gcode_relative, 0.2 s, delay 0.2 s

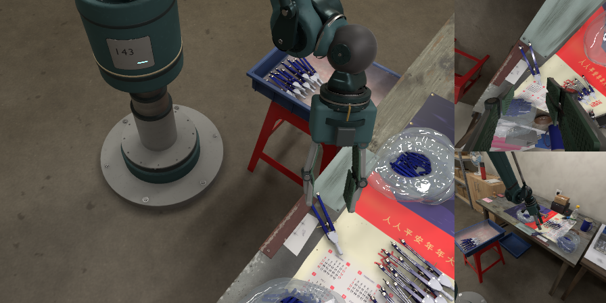R 700 446 867, 45 -4 -89, 14 99 2, 70. Camera 1083 197 1635, -55 5 -83, 9 100 0

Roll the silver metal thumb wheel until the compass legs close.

G91 G1 X0.8 Y0.3 Z-0.2 A-0.1 B0.0 C0.4 S70.0
